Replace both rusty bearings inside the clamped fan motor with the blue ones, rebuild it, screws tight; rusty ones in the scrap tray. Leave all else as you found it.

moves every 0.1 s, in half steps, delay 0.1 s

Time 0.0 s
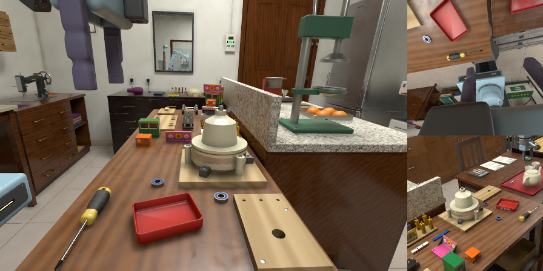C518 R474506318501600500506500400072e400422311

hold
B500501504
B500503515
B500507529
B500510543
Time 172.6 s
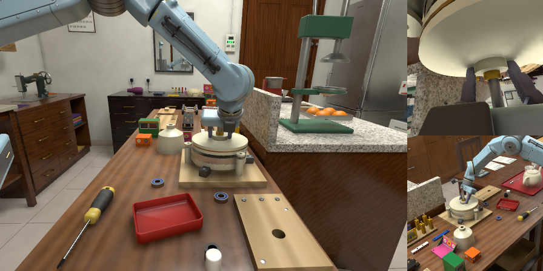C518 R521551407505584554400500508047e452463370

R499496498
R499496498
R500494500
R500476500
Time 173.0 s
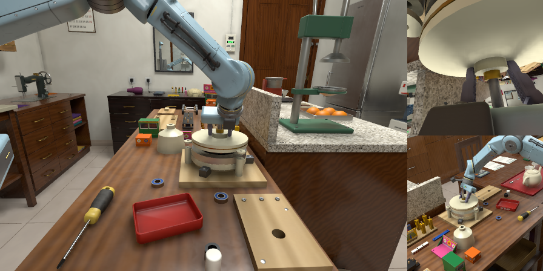C518 R521550407505584554400500508047e452462370

R500452500
R499438498
R500438500
R500434500
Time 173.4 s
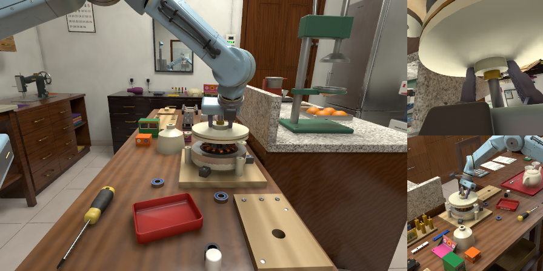C518 R521541407504584554400500508047e448456369

R500434500
R500436500
R500436500
R500438500
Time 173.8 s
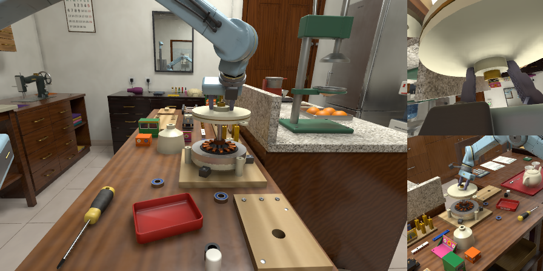C518 R521529407504584554400500508047e445451369

R497446497
R484458480500498500500
R466464458500496500500
R444470437501494502500
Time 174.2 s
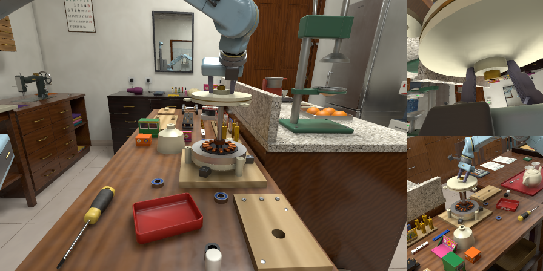C518 R519516404504584554400500507047e440442365

R426480431501490502500
R411498435500488500500
R404518449500488500500
R401542470500488503500
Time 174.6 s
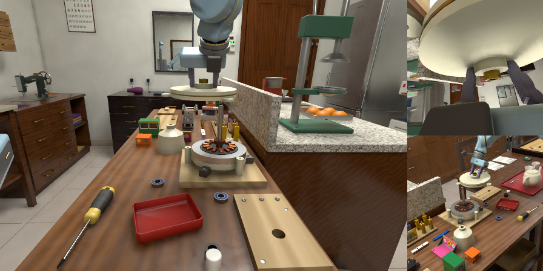C518 R502514390501584554400501500047e430429357

R404558490500488503500
R411576508500486503500
R421580520500484500500
R428586532500486500500
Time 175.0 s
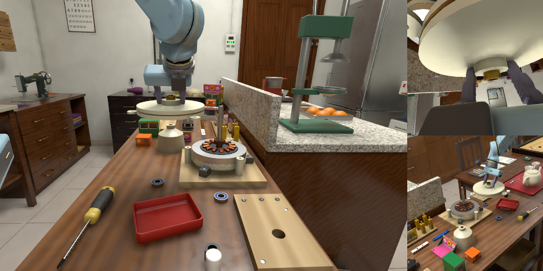C518 R485526389496584554400500492047e427427357

R435588540498486501500
R443590547500486503500
R448590550500488503500
R454588551500490500500
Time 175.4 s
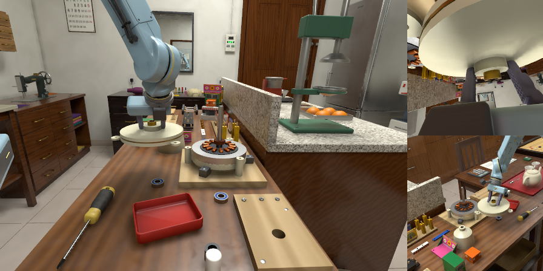C518 R471545397490584554402500481047e433433362

R462580549500490500500e531554544
R470570542
R480556532500496500500
R490544516
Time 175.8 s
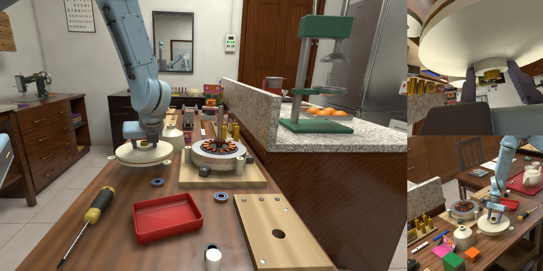C518 R462565409486584553403500475047e441447372

R497538505
R500526500
R499516498
hold
